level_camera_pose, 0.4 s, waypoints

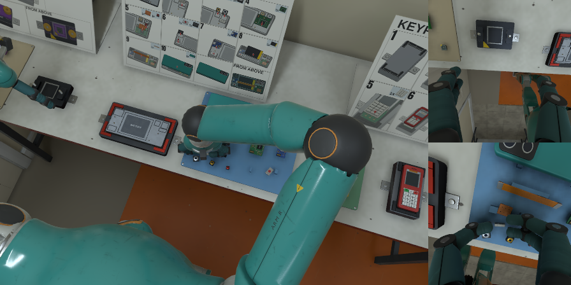R -34 930 298, 1 100 7, 100 -2 4, 20, tips 0 -19 130, 12 18 130, -12 18 131. L -472 804 399, 1 100 0, 96 -1 -29, 126, tips 0 75 145, 12 -74 147, -12 -74 147. Base. Camera 1794, -1 94 33, 100 1 0
R492733325501600507600498504020t500500500i500500500m500500500 L382701350501600500596499471126t500500500i500500500m500500500 B500500500

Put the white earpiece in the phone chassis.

R492734325501600507600499504018t500503500i500498500m500498500
